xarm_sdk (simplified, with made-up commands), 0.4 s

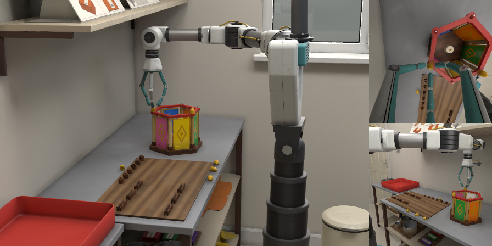R 638 -430 208, 0 0 -100, -95 32 0, 28, tips 0 -21 200, 17 10 199, -17 10 199. Base. Camera -195 1854 793, 28 -92 -27, -96 -29 -1
arm.set_servo_cartesian([637.8, -429.6, 207.9, 180.0, -0.1, -108.5])
arm.set_gripper_position(135)
arm.move_thumb(0.0, -20.9, 199.5)
arm.move_index(17.5, 10.4, 199.5)
arm.move_middle(-16.9, 9.9, 199.0)
base.move(0.0, 0.0, 0.0)

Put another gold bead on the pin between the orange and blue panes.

arm.set_servo_cartesian([636.1, -428.6, 224.7, 180.0, -0.1, -108.5])
arm.set_gripper_position(145)
arm.move_thumb(0.0, -20.7, 199.2)
arm.move_index(18.6, 10.2, 199.3)
arm.move_middle(-18.6, 11.0, 198.9)
base.move(0.0, -0.1, 0.0)
